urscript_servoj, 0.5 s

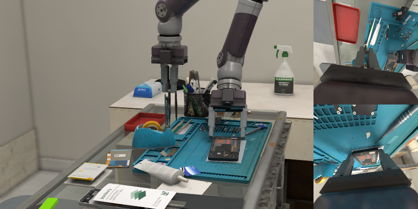R joints -20 43 57 61 76 37 -148, 402 74 25, -8 59 -80, -99 -14 0, 74. L joints -19 63 10 51 -2 55 111, 584 14 133, 2 3 -100, -100 -1 -2, 14. Torso joints 923. Base. Camera 121 1414 486, 33 -91 -26, -94 -33 -3
servoj([-0.3491, 0.7550, 0.9940, 1.0561, 1.3287, 0.6474, -2.5850]) # right
rq_move(53) # right
servoj([-0.3374, 1.0991, 0.1792, 0.8863, -0.0412, 0.9667, 1.9415]) # left
rq_move(218) # left
set_torso([0.923])
set_base([0.000, 0.000, 0.0000])

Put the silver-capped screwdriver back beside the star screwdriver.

servoj([-0.3479, 0.7574, 0.9931, 1.0538, 1.3288, 0.6493, -2.5855]) # right
rq_move(71) # right
servoj([-0.3362, 1.1106, 0.1784, 0.8789, -0.0408, 0.9638, 1.9400]) # left
rq_move(255) # left
